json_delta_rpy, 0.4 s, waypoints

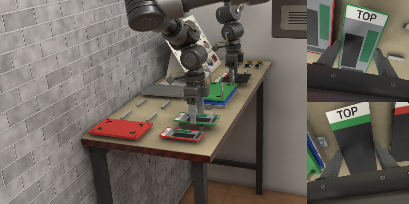R 435 -202 34, 0 0 -100, 25 -97 0, 67. L 354 269 46, 0 0 -100, 20 -98 0, 71. Base. Camera -284 1344 569, 57 -75 -35, -81 -58 -9

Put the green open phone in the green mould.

{"right": {"position": {"x": -0.1, "y": -1.1, "z": 57.4}, "rotation": {"roll": 0.0, "pitch": 0.0, "yaw": 10.5}, "grip": 0.59}, "left": {"position": {"x": 4.6, "y": -18.6, "z": 85.8}, "rotation": {"roll": 0.1, "pitch": 0.3, "yaw": 23.2}, "grip": 0.61}}
